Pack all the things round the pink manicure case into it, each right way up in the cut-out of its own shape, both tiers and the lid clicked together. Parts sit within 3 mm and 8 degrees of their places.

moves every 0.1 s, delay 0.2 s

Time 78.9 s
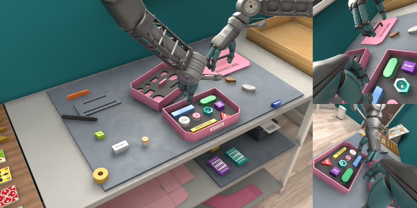C540 R559669506500600500415500447073t515503624i524591626m506591625r490540566e667614525 L524681474499600500506500400024t515472624i524433625m506433625r490460566e468565433

R504504499 L473492542500470500500r500500501
L473493543500470500500i500501500
L473495544500471500500e501519510
L477499538500476500500e503521511
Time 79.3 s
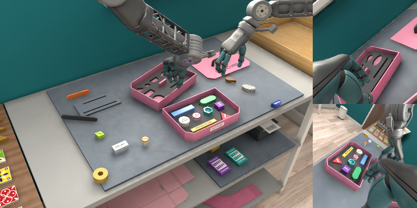C540 R566672504500600500415500447073t515503624i524591626m506591625r490540566e673611526 L513677491500600500547500412025t515473624i524433626m507433625r490460567e468568435

L482503530500482500500
L491504515500490500500
L497502505
hold
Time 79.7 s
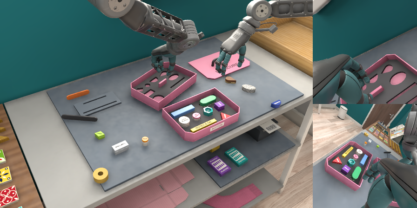C540 R566672504500600501415500447073t515503624i524591626m506591625r490540566e673611526 L504677507501600500574499433024t515473624i524434625m507434625r490460567e469576438

hold
L500510500
L500519500
L500526500
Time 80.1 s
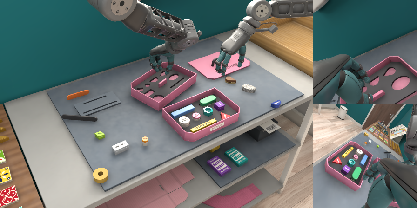C540 R566672504500600500415500447073t515503624i524591626m506591625r490540566e673611526 L503677508501600500576500436024t515473624i524434625m507434625r490460567e469577439

L500527500
L500524500
L500518500
L500510500
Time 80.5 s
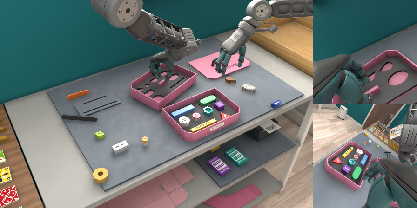C540 R566672504500600500415500447073t515503624i524591626m506591625r490540566e673611526 L503687508500600500576500436024t515473624i524434625m507434625r490460567e473583439

hold
hold
hold
Lt500495500i500505500m500504500
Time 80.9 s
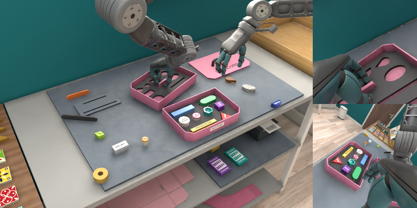C540 R566672504500600500415500447073t515503624i524591626m506591625r490540566e673611526 L503692508500600500576500435024t515473624i524434625m507434625r490460567e475586440

hold
Li500505500m500504500
Lt500496500i500505500m500504500
Lt500496500i500505500m500504500
Lt500496500i500505500m500504500
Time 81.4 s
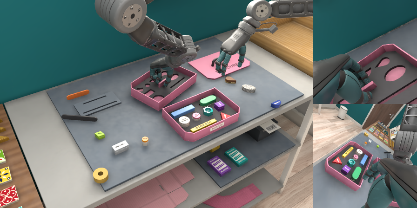C540 R566672504500600500415500447073t515503624i524591626m506591625r490540566e673611526 L503692508500600500576500436015t515468624i524439625m507438625r490460567e475586440

Lt500496500i500506500m500504500
Lt500496500i500501500m500504501
Lt499500500m500504500
Lt500498500i499504499m499500500
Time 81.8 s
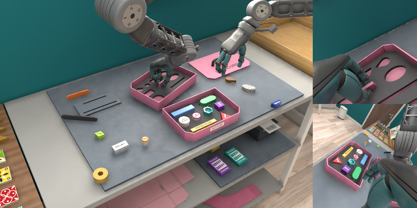C540 R566672504500600500415500447073t515503624i524591626m506591625r490540566e673611526 L502691508500600500576500436006t515464625i524444626m507443625r490460567e475586440

Lt501491497i498508498m499503498r500500498
Lt502483494i498511496m499507496r500500497
Lt502479492i497512495m499509495r500500497
Lt502481492i497512495r500500497
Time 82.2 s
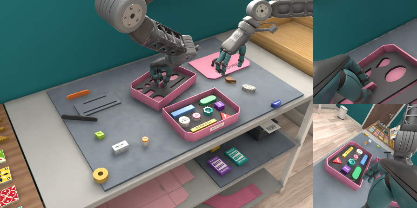C540 R566672504500600500415500447073t515503624i524591626m506591625r490540566e673611526 L502691508500600500576500436004t515463625i524445626m506444625r490460565e475586440

Lr500500497
L500499500r500500497
L500497500r500500497
L500494500
L500491500t502481493m500508496r500499497
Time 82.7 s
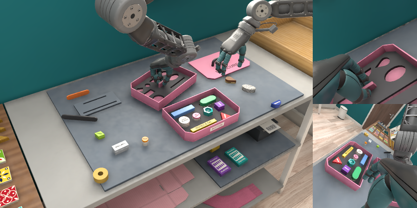C540 R566672504500600500415500447073t515503624i524591626m506591625r490540566e673611526 L503692508500600500576500436003t515462624i523445626m505444625r490460561e475586440

L499489500
L499490500
Lr500499499
hold
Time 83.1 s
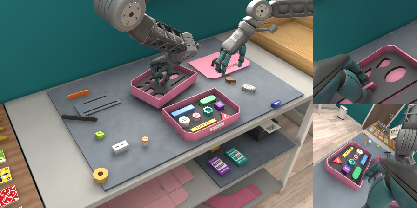C540 R566672504500600500415500447073t515503624i524591626m506591625r490540566e673611526 L503689508501600500576500436003t515462624i523445626m506444625r490459558e474584439

hold
R502494510 L500493501498505498500r500499499
R504490522 L499488501496510496500
R506492537 L498485502495514494500
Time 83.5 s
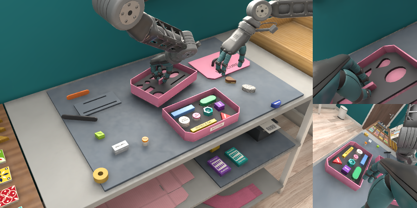C540 R566672504500600500415500447073t515503624i524591626m506591625r490540566e673611526 L503688508500600500576500435003t515462624i523445626m506444625r490458557e473584439

R508499545 L499484501494516494500
R507505539 L501482500492520493500
R505509527 L502481499490523493500
R502508512 L502480497489525494500
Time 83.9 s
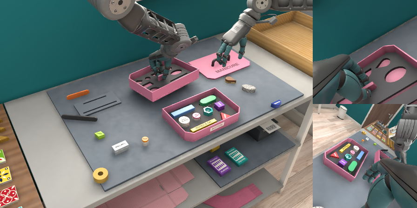C540 R568669517500600501415500447073t515503624i524591626m506591625r490540566e676611535 L503682508507600493563490423003t515462624i523445626m506444625r490457556e468576440

L505481495489527495500
L508483493490528496500
L510486491491529497500
L512489488493530499500
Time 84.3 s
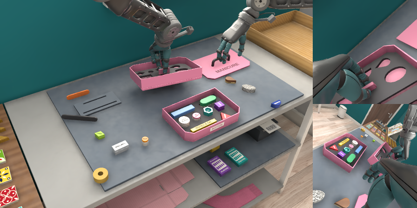C540 R570671524500600500415500447073t515503624i524591626m506591625r490540566e677611540 L504675506509596475532474409003t515462624i523445626m506444625r490457556e462565442

L514491487494530499500
L514493485495530500500
L514495485497530500500
L514498484498531500500
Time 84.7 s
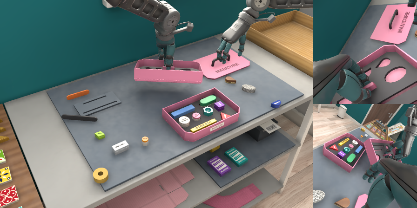C540 R570672524500600500415500447073t515503624i524591626m506591625r490540566e677611540 L509670501498593464493464407003t515462624i523445626m506444625r490457556e460561442

L514499484499531500500t501481492
L514500484499530500500
L514500484500530500500
L514501484500530500500
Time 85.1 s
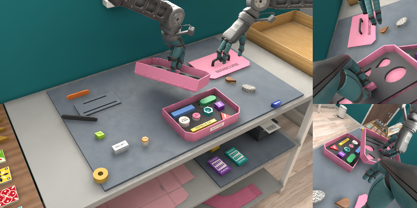C540 R570672524500600500415500447073t515503624i524591626m506591625r490540566e677611540 L514669495482592465455461420003t515462624i523445626m506444625r490457556e460561442

L514501484500531500500
L514501483499531500500
L513500483499530499500
L513500483500530499500
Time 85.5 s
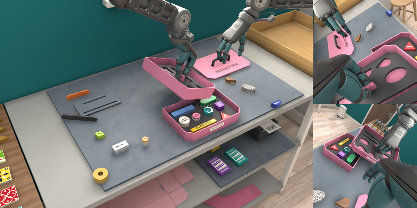C540 R570671524500600500415500447073t515503624i524591626m506591625r490540566e677611540 L519670489469592476425461446003t514462624i523445626m506444625r490457556e461562442

L513500483500530498500
L513501483500530498500
L512501483500530497500
L511501482499530495500
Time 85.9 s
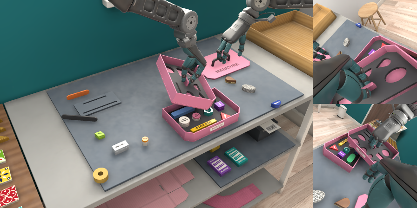C540 R570671524500600500415500447073t515503624i524591626m506591625r490540566e677611540 L524670482463593491409462482003t514462624i523445626m506444625r490457556e461564442

L511501482498530494500
L512501483498529492500
L512502484497528491500
L510503486495526491500
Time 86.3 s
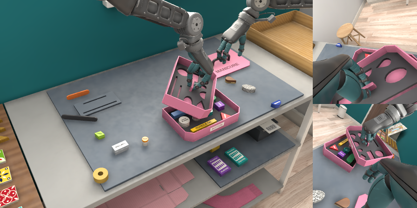C540 R570671524500600500415500447073t515503624i524591626m506591625r490540566e677611540 L529671476469595506408468522003t514462624i523445626m506444625r490457556e462566442

L509503487494524491500e499512510
L508503489494521492500
L506504490494518493500
L506505491494516494500
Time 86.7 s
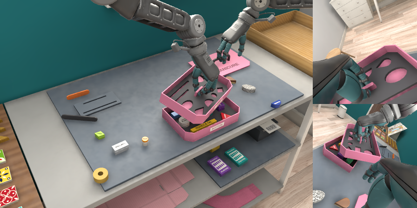C540 R570672524500600501415500447073t515503624i524591626m506591625r490540566e677611540 L535673470484598509419482556003t514462624i523445626m506444625r490457556e462570444

L506505493494514495500
L504506496494512496500
L502507497495510496500
L501507498496509497500
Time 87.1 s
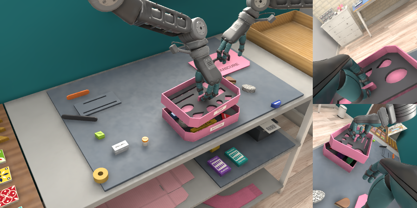C540 R570671524500600500415500447073t515503624i524591626m506591625r490540566e677611540 L537675466495600504434494575003t514462624i523445626m506444625r490457556e463576448

L500505499496508498500
L500503501
hold
L500499500500500500500
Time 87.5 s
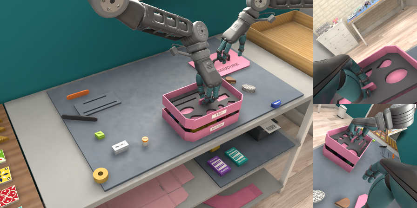C540 R570672524500600500415500447073t515503624i524591626m506591625r490540566e677611540 L538678465500600498445502583003t514462624i523445626m506444625r490457556e464582452

hold
L500499499
L499500497498497500500
L499502496496495499500
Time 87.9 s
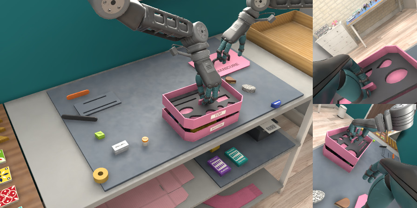C540 R570671524500600500415500447073t515503624i524591626m506591625r490540566e677611540 L538678465500600497446502584003t514462624i523445626m506444625r490457556e464582453

L499504497
L500506499
L501504500499500500500
L501502501
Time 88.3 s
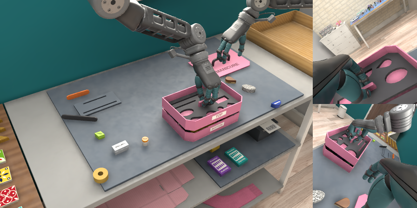C540 R570671524500600500415500447073t515503624i524591626m506591625r490540566e677611540 L538680464501600494442506581003t514462624i523445626m506444625r490457556e464582452

L500501504
L501501506501500500500
L501501505502500500500
L501501502503500500500
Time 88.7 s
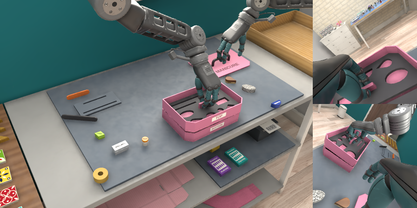C540 R570672524500600500415500447073t515503624i524591626m506591625r490540566e677611540 L538681464501600493442507581003t514462624i523445626m506444625r490457556e465584453

L500501500
L500502499502500500500
hold
Lt503482493m500509496
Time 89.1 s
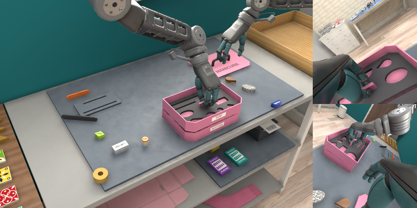C540 R570672524500600500415500447073t515503624i524591626m506591625r490540566e677611540 L538682465501600496442504581003t514462624i523445626m506444625r490457556e465584453

hold
hold
L500502500
L500505500
L500507500
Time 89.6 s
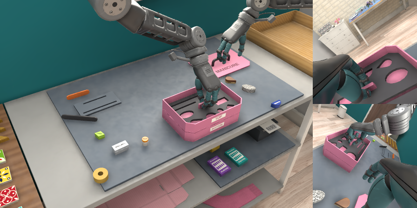C540 R570672524500600500415500447073t515503624i524591626m506591625r490540566e677611540 L538683465501600497442503581003t515463624i523445626m507444625r490457556e465584453

L500509500
L500511501
L500513501
hold
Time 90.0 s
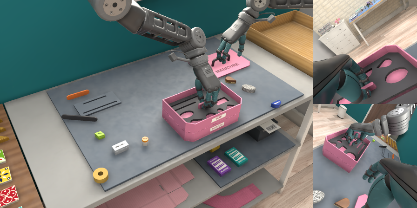C540 R569672524500600500415500447073t515503624i524591626m506591625r490540566e677611540 L539683465501600497442503581002t515463624i523446625m507445624r490457556e466584453

hold
L500507501
L500503501
L500498501
L500495501
